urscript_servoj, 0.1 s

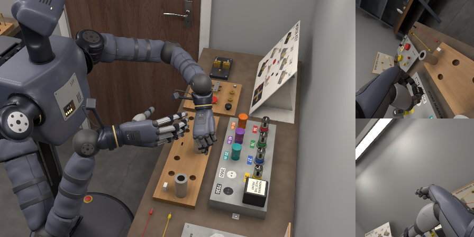R joints 38 30 -10 136 -138 61 -90, 498 -90 385, 33 93 -14, 92 -28 29, 96, tips 15 -12 123, 21 106 124, 4 106 125, -13 107 122, -28 104 102. L joints 68 41 -66 100 81 -61 -39, 567 97 95, 32 3 -95, -8 100 0, 6, tips 15 -34 124, 15 -64 125, 7 -44 63, -10 -41 57, -22 -41 52. Torso joints 709. Base. Camera 790 -816 1072, -25 70 -67, 94 34 0
servoj([0.6587, 0.5250, -0.1818, 2.3758, -2.4023, 1.0671, -1.5773]) # right
rq_move(0) # right
set_thumb([0.015, -0.012, 0.123]) # right
set_index([0.021, 0.106, 0.124]) # right
set_middle([0.004, 0.106, 0.125]) # right
set_ring([-0.013, 0.107, 0.122]) # right
set_little([-0.028, 0.104, 0.102]) # right
servoj([1.1784, 0.7234, -1.1441, 1.7437, 1.4199, -1.0661, -0.6874]) # left
rq_move(240) # left
set_thumb([0.015, -0.034, 0.124]) # left
set_index([0.015, -0.064, 0.125]) # left
set_middle([0.007, -0.044, 0.063]) # left
set_ring([-0.010, -0.041, 0.057]) # left
set_little([-0.022, -0.041, 0.052]) # left
set_torso([0.709])
set_base([0.000, 0.000, 0.0000])

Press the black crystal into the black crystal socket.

servoj([0.6581, 0.5255, -0.1811, 2.3763, -2.4008, 1.0663, -1.5778]) # right
servoj([1.2162, 0.5692, -1.1554, 1.5489, 1.4044, -1.0682, -0.7384]) # left
rq_move(255) # left
set_thumb([0.016, -0.045, 0.120]) # left
set_index([0.017, -0.053, 0.121]) # left
set_middle([0.007, -0.045, 0.063]) # left
set_ring([-0.010, -0.042, 0.057]) # left
set_little([-0.021, -0.041, 0.051]) # left
set_base([0.000, 0.000, -0.0001])
